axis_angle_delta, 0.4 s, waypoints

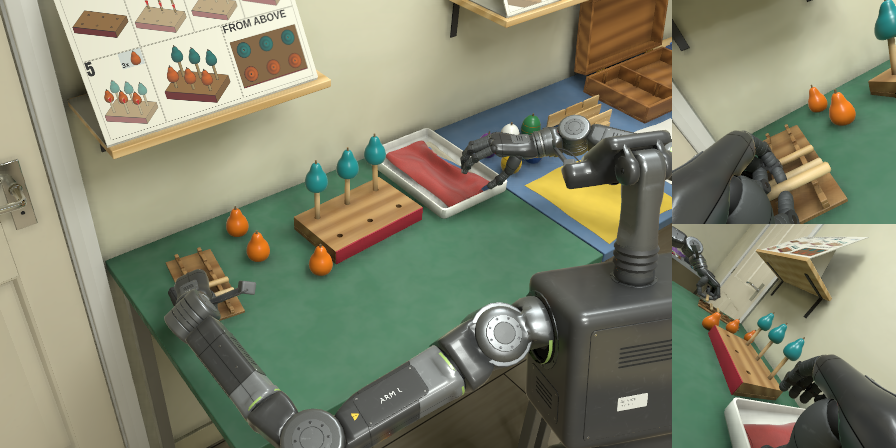R 644 33 95, 15 56 -82, 17 80 58, 62, tips 15 8 124, 21 85 125, 4 85 125, -13 86 121, -27 88 109. L 425 658 32, 37 -21 -90, -92 -23 -32, 1, tips 18 -34 106, 19 -57 108, 6 -43 67, -10 -40 61, -21 -40 55. Base. Camera -673 643 1083, 77 -16 -62, -21 -98 0

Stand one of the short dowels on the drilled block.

right position: 0.0 0.0 0.0; gripper: 6.3; thumb: 0.0 -0.1 0.0; index: 0.0 0.0 0.0; middle: 0.0 0.0 0.0; little: 0.0 0.0 0.0
left position: 0.0 -0.9 3.7; rotation: 0.95 -0.09 -0.30 4.5; gripper: 0.0; thumb: 0.0 -0.1 -0.1; index: 0.0 0.3 -0.1; middle: 0.0 0.0 0.0; ring: 0.0 0.0 0.0; little: 0.1 0.0 0.0
base: 0.0 0.0 0.0
